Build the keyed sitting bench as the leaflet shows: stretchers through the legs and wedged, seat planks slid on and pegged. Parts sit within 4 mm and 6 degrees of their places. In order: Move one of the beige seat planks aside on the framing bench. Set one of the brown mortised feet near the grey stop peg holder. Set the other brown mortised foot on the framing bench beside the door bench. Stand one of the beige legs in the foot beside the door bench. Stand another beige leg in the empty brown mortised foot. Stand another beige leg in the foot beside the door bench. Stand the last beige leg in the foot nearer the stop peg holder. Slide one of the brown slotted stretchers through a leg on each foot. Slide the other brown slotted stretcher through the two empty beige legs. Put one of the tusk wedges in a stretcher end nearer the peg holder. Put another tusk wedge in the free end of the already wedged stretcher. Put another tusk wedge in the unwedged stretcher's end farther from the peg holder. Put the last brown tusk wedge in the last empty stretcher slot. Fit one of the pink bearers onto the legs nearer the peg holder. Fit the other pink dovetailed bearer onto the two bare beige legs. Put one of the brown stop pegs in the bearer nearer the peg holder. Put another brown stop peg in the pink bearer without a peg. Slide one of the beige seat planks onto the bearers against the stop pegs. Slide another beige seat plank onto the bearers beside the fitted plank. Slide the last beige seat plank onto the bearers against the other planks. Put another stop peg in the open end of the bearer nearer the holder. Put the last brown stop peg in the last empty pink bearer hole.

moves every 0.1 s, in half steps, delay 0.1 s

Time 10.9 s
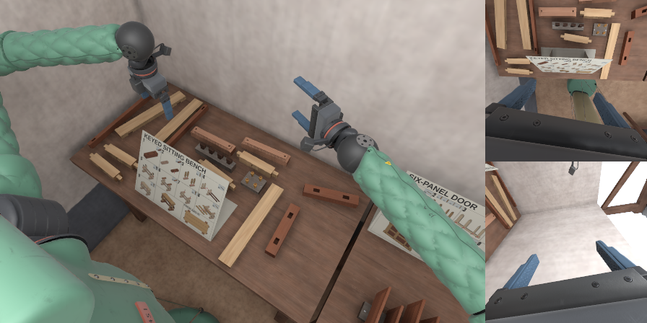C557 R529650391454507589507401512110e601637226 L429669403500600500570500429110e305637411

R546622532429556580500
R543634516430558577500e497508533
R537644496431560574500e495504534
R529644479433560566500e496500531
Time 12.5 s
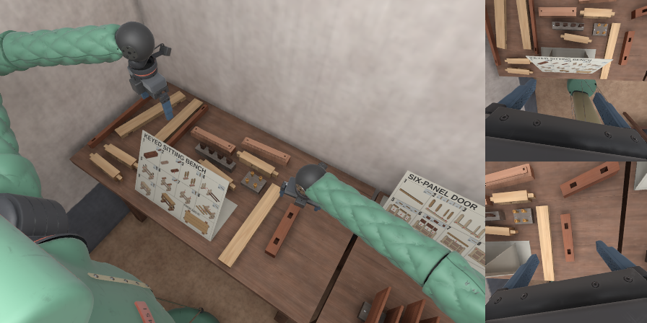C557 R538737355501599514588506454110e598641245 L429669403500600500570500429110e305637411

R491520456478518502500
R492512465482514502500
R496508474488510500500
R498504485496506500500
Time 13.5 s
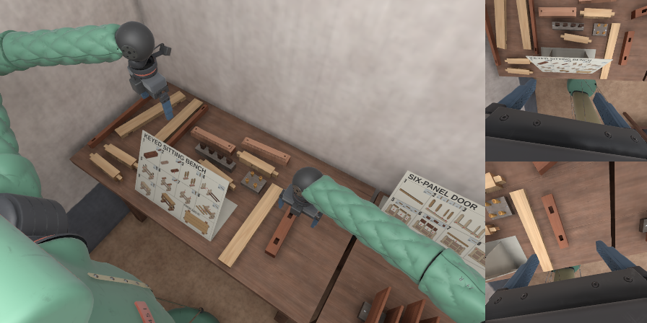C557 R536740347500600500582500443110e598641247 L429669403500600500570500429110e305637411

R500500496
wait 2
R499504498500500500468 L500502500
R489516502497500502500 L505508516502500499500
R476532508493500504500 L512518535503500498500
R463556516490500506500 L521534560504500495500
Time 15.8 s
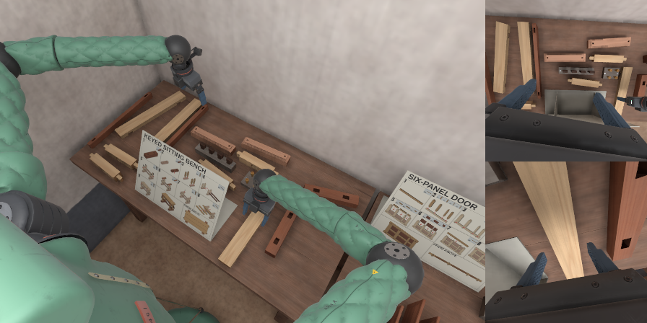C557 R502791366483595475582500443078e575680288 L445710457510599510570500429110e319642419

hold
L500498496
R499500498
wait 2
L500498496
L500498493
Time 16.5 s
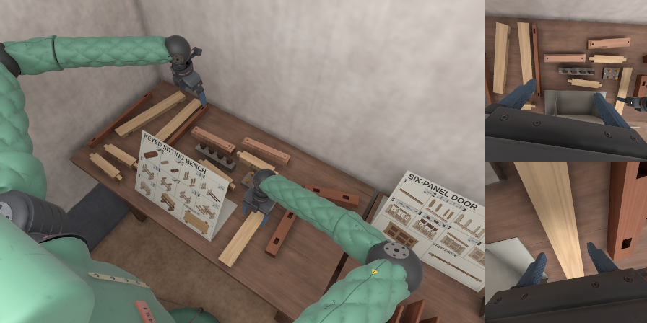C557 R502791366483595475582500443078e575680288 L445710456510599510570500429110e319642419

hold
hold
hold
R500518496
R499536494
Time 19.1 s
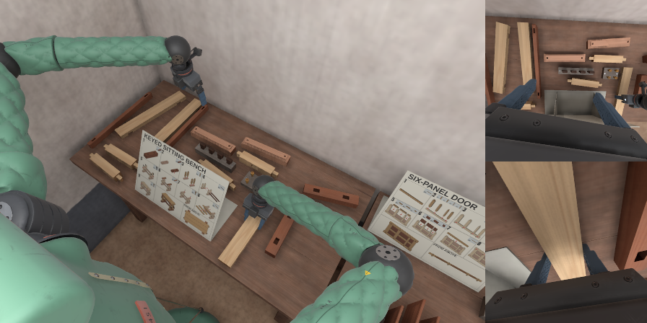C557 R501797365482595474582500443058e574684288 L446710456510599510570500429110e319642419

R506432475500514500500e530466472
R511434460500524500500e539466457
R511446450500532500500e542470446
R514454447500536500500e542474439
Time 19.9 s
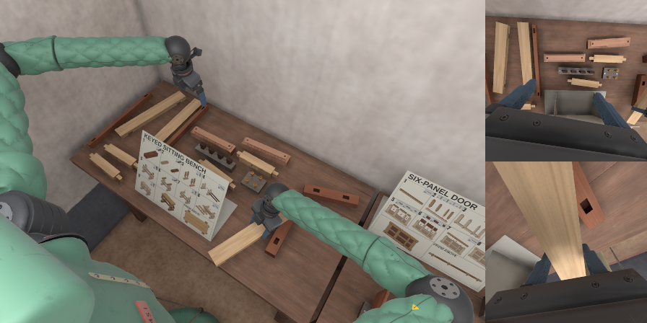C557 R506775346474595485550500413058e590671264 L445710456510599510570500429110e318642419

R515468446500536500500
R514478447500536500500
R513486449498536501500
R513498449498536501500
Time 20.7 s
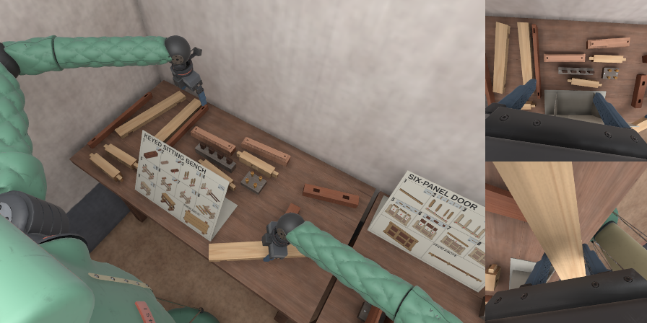C557 R511776326469595500497499400058e598671236 L445710456510599510570500429110e319642419

R511570465500534500500e499544456
R509576466500532500500e496546463
R508568471502526499500e494542468
R506554480502520499500e493536478
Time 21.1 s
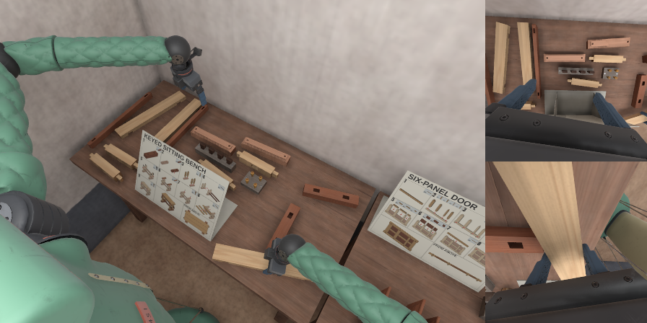C557 R513791320471595508474500403058e597681227 L445710456510599510570500429110e319642419

R506536487501514502500e495524484
R503522489500508500500
R500512493500504500500
R500506496500502500500
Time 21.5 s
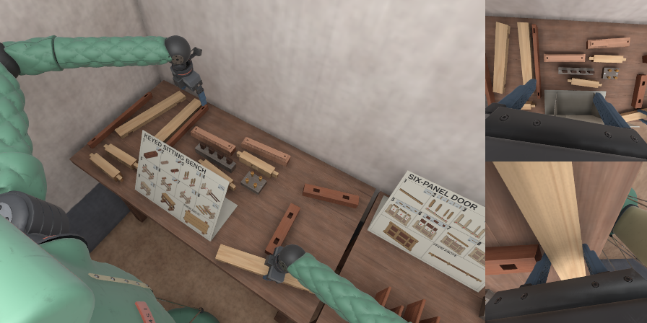C557 R514797318471595510467500406058e596685224 L445710456510599510570500429110e319642419

R501504497
hold
hold
hold
R499504498
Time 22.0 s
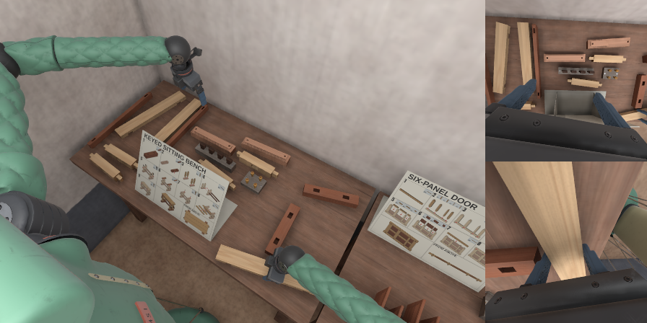C557 R514797318471595510467500406058e596685224 L445710456510599510570500429110e319642419

R499512498501500502500
R501516497
R502514496501502502500
R501510497
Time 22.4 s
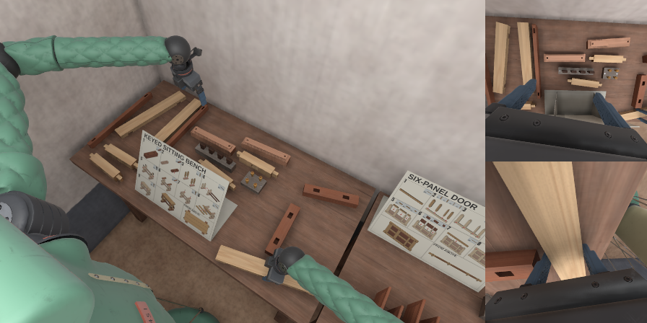C557 R514800318470595510466500406058e596687224 L445710456510599510570500429110e319642419

R501508497
hold
R499502498
hold
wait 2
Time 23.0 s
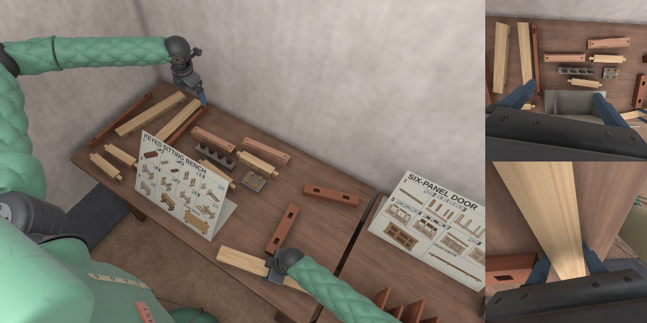C557 R514801318470595511466500406058e596688224 L445710456510599510570500429110e319642419

R499504498500498500516
hold
hold
hold
hold
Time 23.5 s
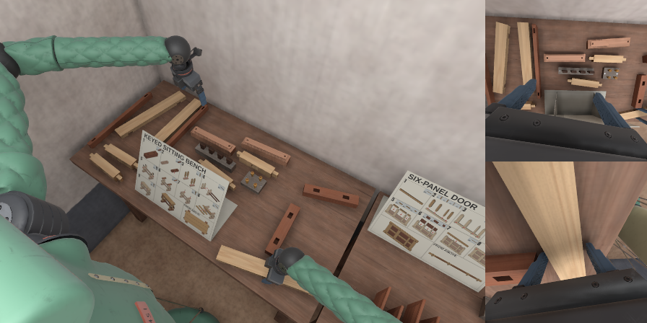C557 R514801318470595510466500406074e596688224 L445710456510599510570500429110e319642419

hold
R502482496 L511510484498498501460
R510460494e510470489 L525522468497498502460
R531440493502494499500e514452482 L545538448496496505460
R554432492501488494500e517440475 L556548434494496506473
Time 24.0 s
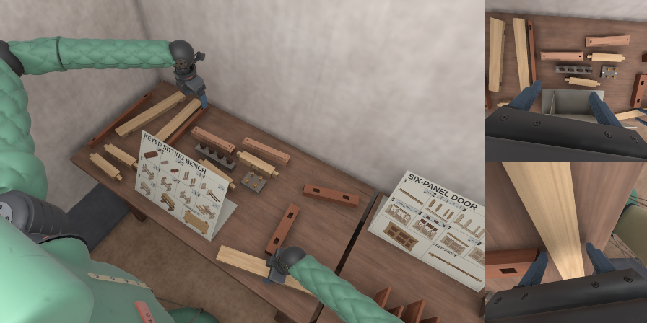C557 R517794317471595510468500405074e597682222 L450714450508599508571500430070e324641422

R576434490502482492500e518434468 L564558425493496507500
R590440489503476489500e515432467 L564558425492494505500
R597444489503472489500e513436464 L566558424492494505500
R597446489503472489500e509440466 L566556424492494505500
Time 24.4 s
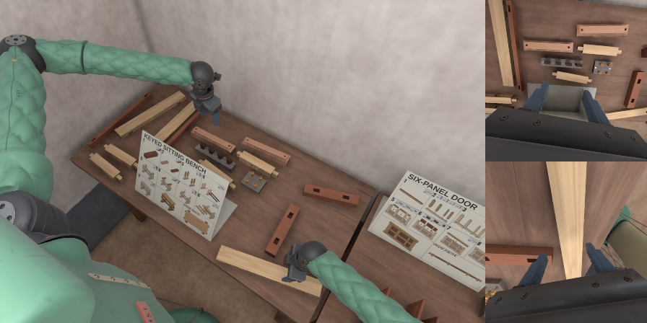C557 R535781315476597508484504401074e601668214 L464727435503600503574499433064e340643428

R593448491503474489500 L564556425490494506500
R596448492503474489500 L564556425490496506500
R595448490503474489500 L562556426492496505500e597520520
R597446489501474487500 L563558423492494505500e600520517
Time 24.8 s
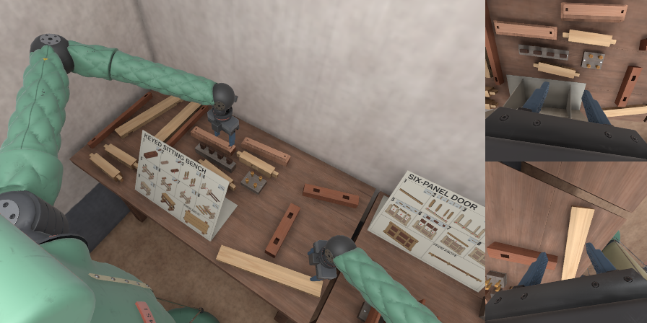C557 R555769314482598506504506400074e602658205 L477739420498600496576499436064e359646433

R595446490503474486500 L564558425492494505500e603524514
R595446493503474489500 L565556426493496507500
R598446491503474489500e498464471 L564558425493496507500
R596446492501474487500e498466478 L562556426492494505500
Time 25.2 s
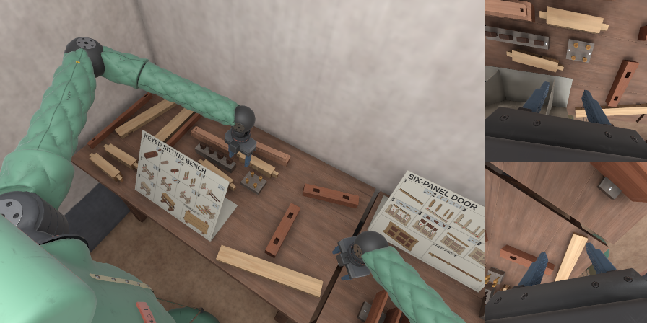C557 R575758312489599505523507403074e601650197 L491751404493599490579500439064e380652435

R596444492503474486500e497468476 L563558423492494505500
R593446491501474487500e497474476 L562558426492494505500
R593446491503474489500e496476479 L563554427493496504500
R592448492503474489500e497478483 L563556427492496505500
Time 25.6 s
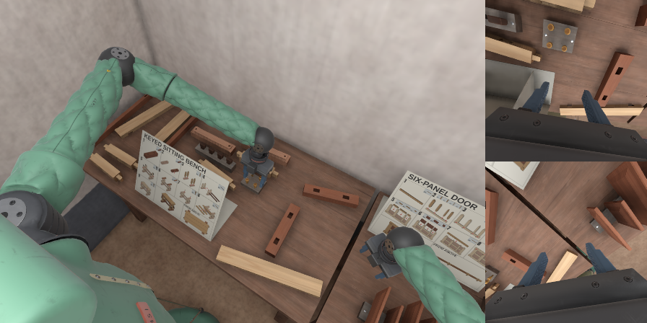C557 R596746310497600505542506410074e600643190 L505763388489598484582500442064e400660433

R586450494503476489500 L565558426492494505500
R572458495503480489500 L561556429492494505500
R554468497502484492500 L560558427492494505500e589556468
R537476498501488494500 L562558426492496505500e593552463
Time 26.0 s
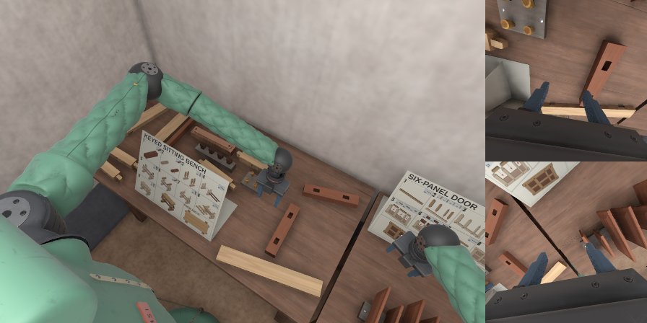C557 R612737308503600507556504417074e599640186 L519775372485596477584500445064e420671427

R522486498500494496500 L557552433493496504500e583548462
R512490497501496497500 L550546440495496503500e569546464
L536534456497496502500e550536471
L524526466496496500500e537528477
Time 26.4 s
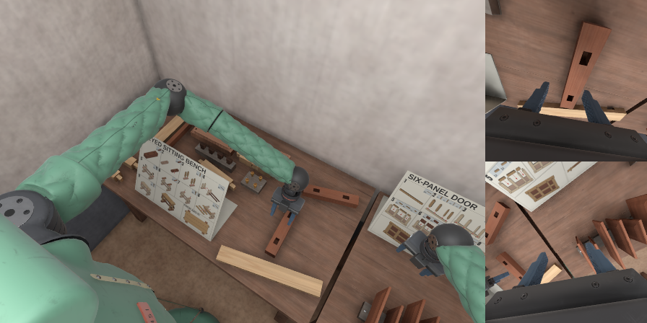C557 R616735308504600508559504419074e599639185 L529785360482594473585501448064e434680420

L514514482497498499500e524516485
R497500502 L508508490e517512489
L502504496500500500500
L499500498
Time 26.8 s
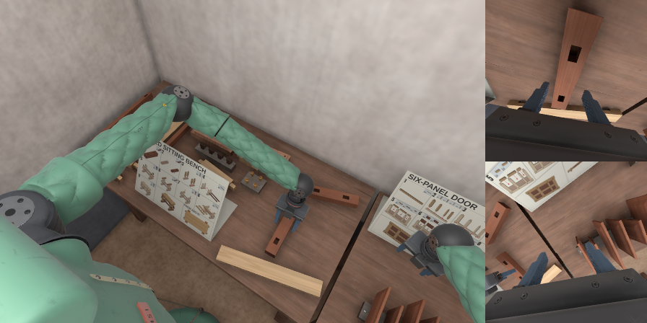C557 R616735308504600508559504419074e599640185 L532787357482594471586501449064e437682418

L497500499
hold
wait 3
R494498501 L495502503
hold
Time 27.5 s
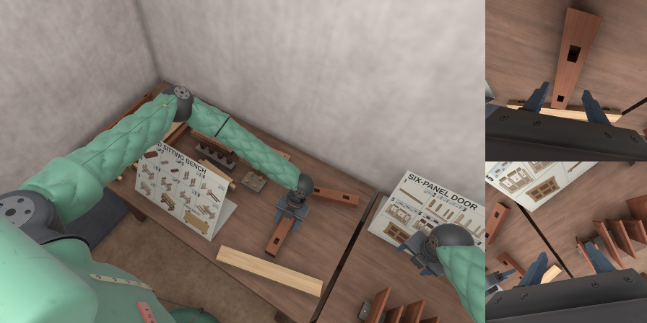C557 R616735308504600508559504419074e599639185 L532787357482594471586501449064e437682418

hold
hold
L496514498
L495528496
L492542495
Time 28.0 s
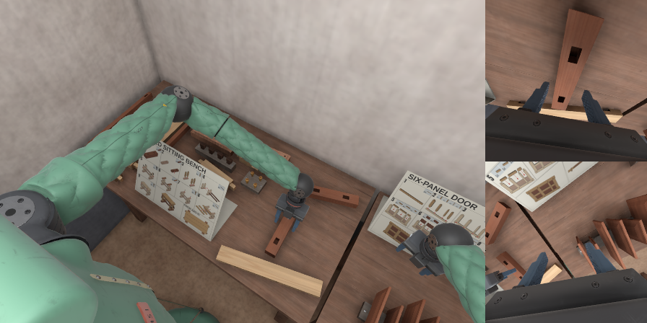C557 R616735308504600508559504419074e599639186 L532789357482594471586501449064e437684417

L493542497
L492538495
L495530496
L496520498
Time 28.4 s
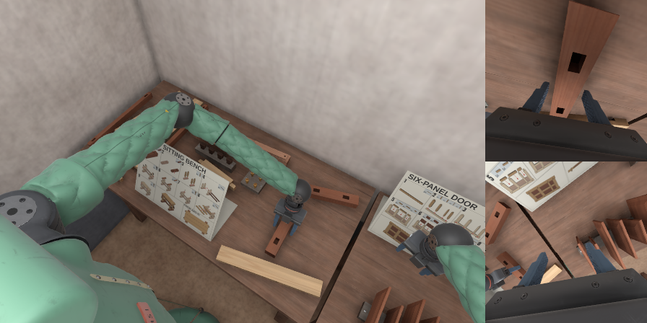C557 R616735309504600508559504419074e599639186 L531798356482594471586501449064e437689416

L496514498
L497508499
Le505502497
hold
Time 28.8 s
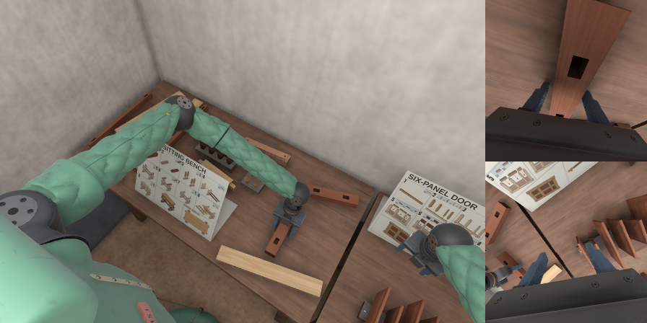C557 R616735308504600508559504419074e599639186 L531800356482594471586501449064e438690415

L497500499
hold
L497500499498500501460
L497500499500500500460
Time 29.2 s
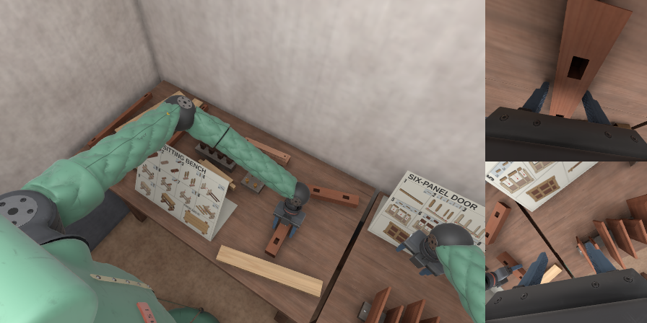C557 R616735308504600508559504419074e599639186 L531800356482594471586501449064e438690415

L498500501500500500460
L498500501500500500460
L497500499499500498490
L497500499499500498490
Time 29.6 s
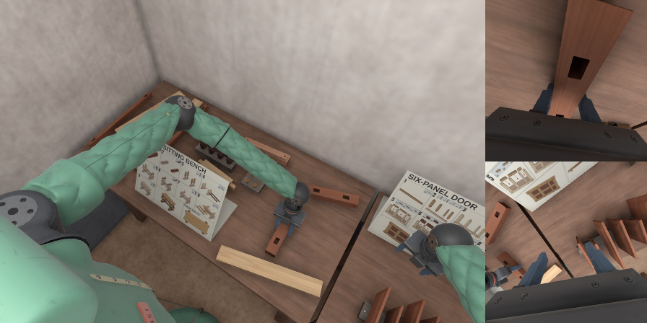C557 R616735308504600508559504419074e599639186 L531800356482594471586500449044e438690415

L497500499500500500490
hold
hold
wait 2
R492510517498506501490 L498482501
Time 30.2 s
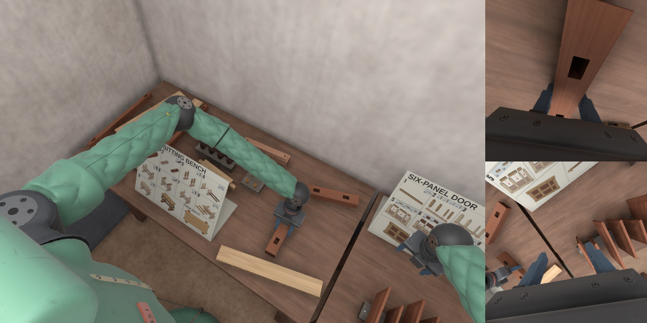C557 R616735308504600508559504419074e599639186 L531800356482594471586500449044e438690415

R487522536498512504500 L497462502e500478507
R482538561498518508500 L497442511e497464514
R478548575497524511500 L497430521500502500500e492460517
R475556584497526514500e510526610 L495430545500506500500e484460520
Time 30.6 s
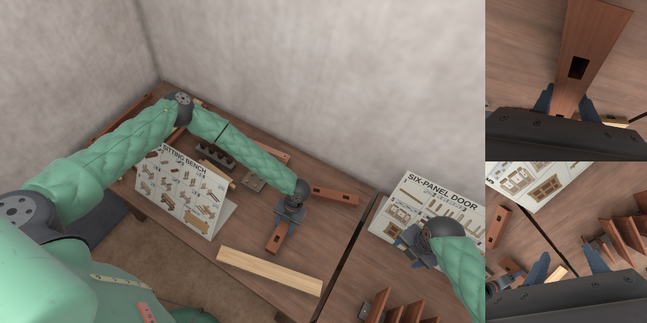C557 R614741318501600506550505414064e601643200 L530791357482594471586500449044e436683418

R474556587497526514500 L495440567500508500500e478464518
R472556588496528512500 L492476585500508500500e480484513
R472556591496528512500 L493512594500508500500e484504505
R474558590499528513500 L491542595500508500500e492520498
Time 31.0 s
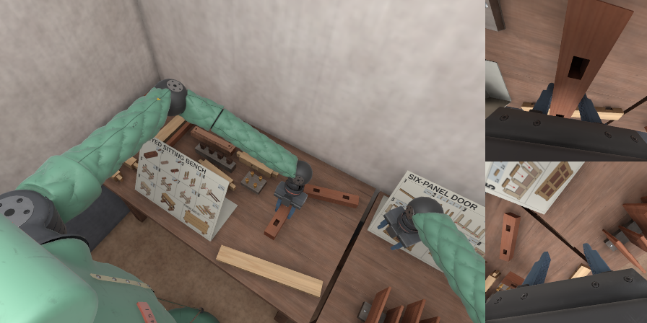C557 R609753336492600503531506405064e602649222 L530783372481594472583500444044e431678422

R475556589499528513500 L493546591500508500500e499524494
R474558590497528514500 L494544581500508500500e500522493
R474556590497528514500 L495538567502506499500
R475556589497528511500 L495528548502504499500
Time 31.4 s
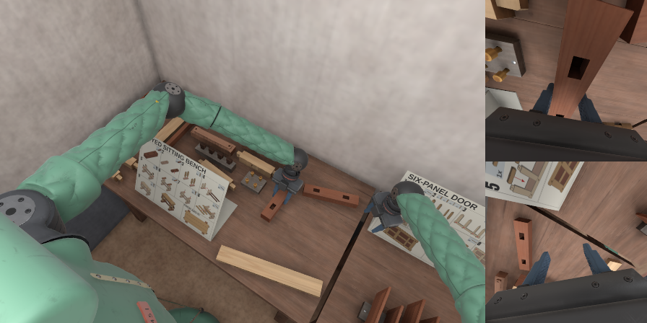C557 R604766356482598504511506401064e598660242 L529792391479594472579500439044e430682421

R475554589497528511500 L495516534
R474556587499528513500 L497508521
R476554586499528513500e453564598 L497506511500502500500
R477552580497526511500e448558594 L498504504
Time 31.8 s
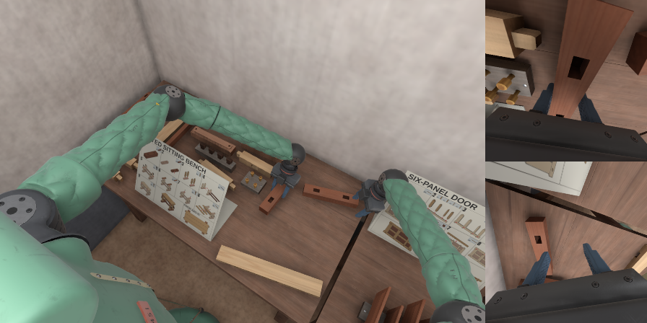C557 R599777375473596506490503401064e591672261 L529796398479594473579500438044e430684421

R481542571498522508500e449554581
R484534550499516506500e458546564
R491522534500512504500 L499498498
R494512520
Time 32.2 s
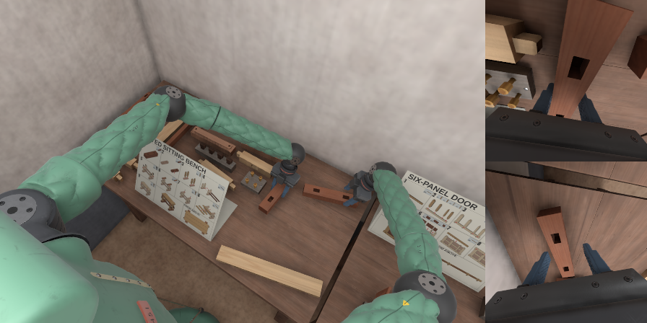C557 R596786389468594508475500403064e583680274 L529797398478594473578500437044e430684420

R497508511501504502500
hold
R498502501
hold
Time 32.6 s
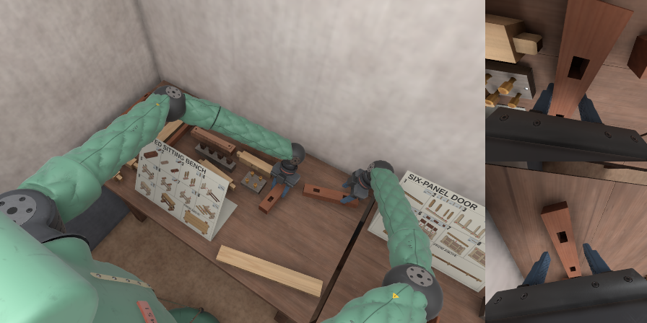C557 R595788391467594510472500404064e582682276 L529796398478594473578500437044e430684420

hold
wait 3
R500498496 L501498497
L500498496
R500500496
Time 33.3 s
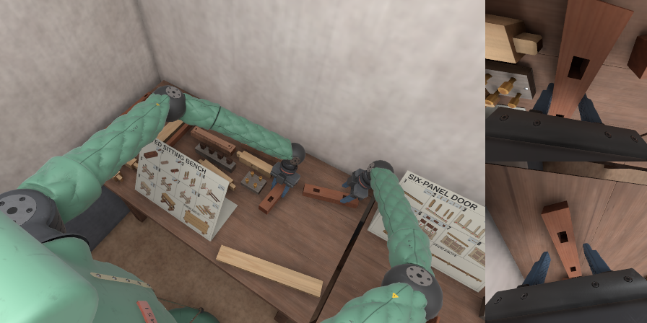C557 R596788391467594510472500404064e582682275 L529796398478594473578500437044e430684420

hold
hold
hold
R496512500 L499506498
R492528503 L499512498502500499500
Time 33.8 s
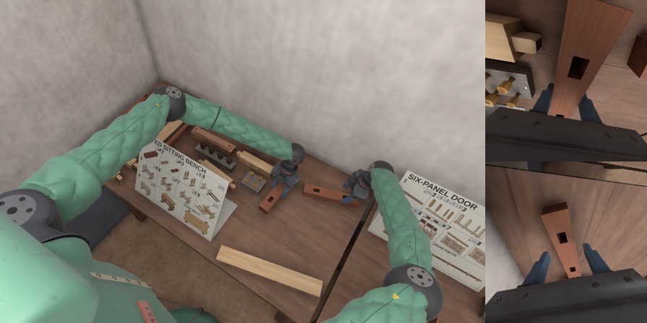C557 R595788391467594510472500404064e581683276 L529797398478594473578500437044e430685420

R489540502 L499514498
R491542501 L499512498
R491538501 L499508498
R493530500 L499506498
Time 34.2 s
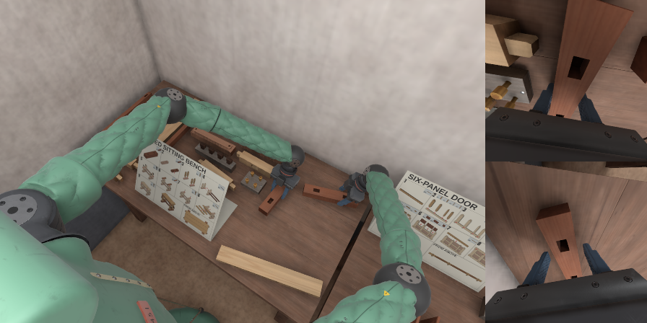C557 R594797392467594510473500404064e578689278 L529800397479594474578500437044e430686420

R497518499
R499512498e484510520
R496508498
hold
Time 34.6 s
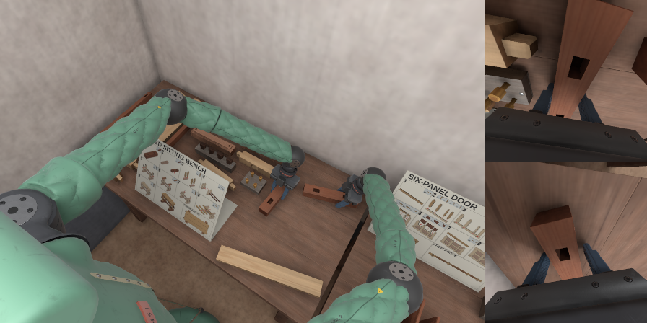C557 R593800392467594510473500404064e577690280 L529800397478594473578500437044e430687419

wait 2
R499498498500500500460 L499502498502498499516
R499500498500500500460
R497500499500500500460
R497500499500500500460
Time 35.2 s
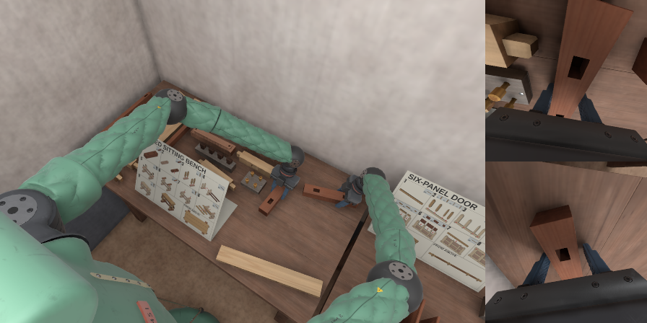C557 R593800392467594510472500404044e576690280 L529800397479594473578500438044e430687419

R499498498500500500490
R499498498500500500490
R499498498500500500490
hold
hold
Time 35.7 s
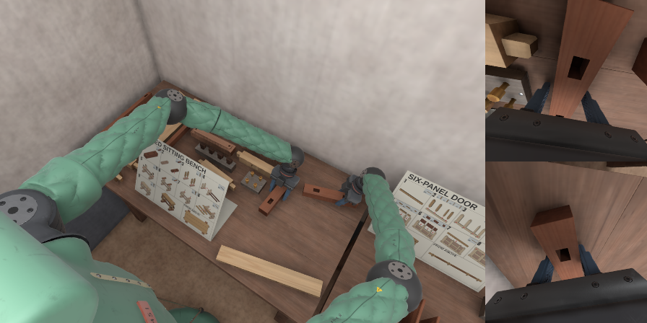C557 R593800392467594509473500404044e576690280 L529800397479594474579500438060e430687420

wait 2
R498478497 L501480502e507490500
R499458494500498500500 L501458506e501476506
R499444484500486500500 L498430515500498500500e494464513
R498450471500474500500 L485420526498496501500e477460519
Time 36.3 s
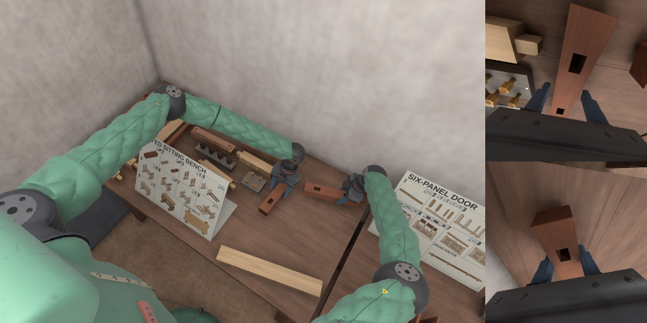C557 R593794391467594508476500403044e580685278 L529792399479594474579500438060e429681422

R498464463500466500500 L466426547497490499500e452462525
R501478460500462500500 L440446563497484499500e431470529
R499490461498460501500 L426456570497480499500
R497496462498462501500 L425462565498482501500
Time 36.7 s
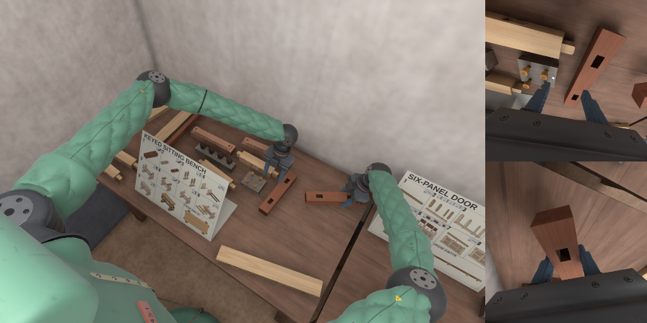C557 R593789383466594499503500400044e583681274 L519780411483594470585499447060e414673428

R501500460501462502500 L421462566498480501500
R502502458501462502500 L419466560497478499500e416480517
R501506457500460500500 L410472556497476499500e410480514
R501506460500460500500 L408478548496476500500e407486509
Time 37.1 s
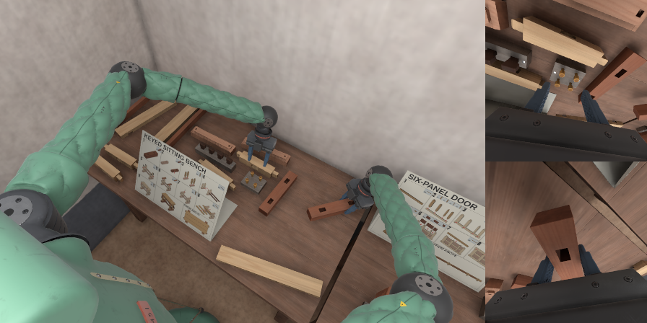C557 R593789375468594490532500405044e585681270 L501772425488593467592498461060e393668433

R501510460498462501500 L402486540496476500500e406492504
R501514460498462501500 L397492536497474499500e401494500
R502516461500462500500 L396496530497474499500e401492496
R503518460500462500500 L395500525497474499500e403494492
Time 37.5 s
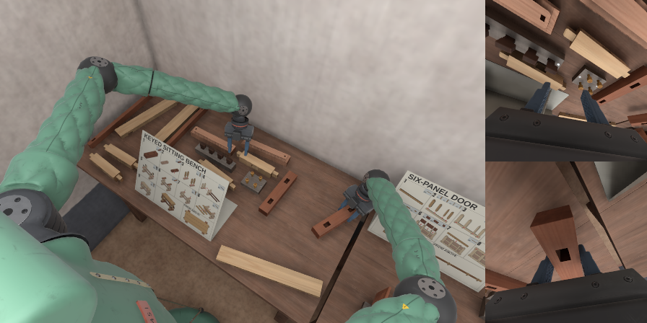C557 R593792367472594481557500418044e586681268 L480770433495593462598497479060e370665433

R503518463500464500500 L397500524497476499500e405492488
R502516466500468500500 L395500525496474500500
R502510473500476500500 L395498525496474500500
R500508481498484501500 L397500524497474499500
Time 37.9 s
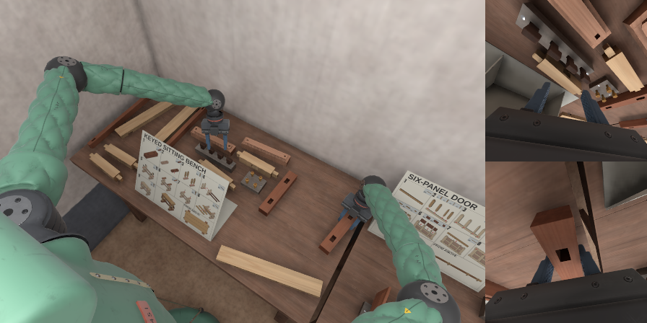C557 R594796360478594475575500433044e587681266 L458770439502592460600496498060e348664430

R501504487498490501500 L395498525497474499500
R500502493498494501500 L395498525497474499500e419488473
R501500494 L397498524497474499500e423484471
R500500496500498500500 L397500524497474499500
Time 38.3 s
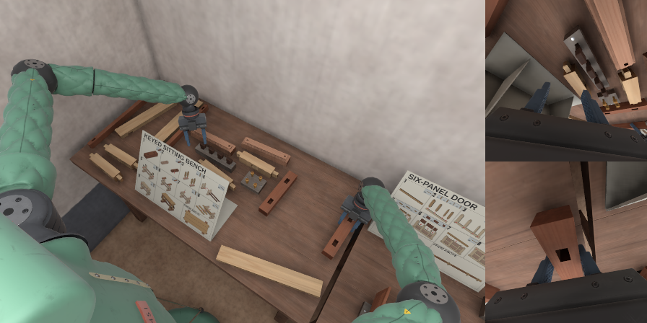C557 R594796359479594473578500438044e587681266 L436770446511591459598496517060e328660423

R500500496 L397500527496474500500
L397498527496474500500
L395500525497474499500
L395500525498474501500
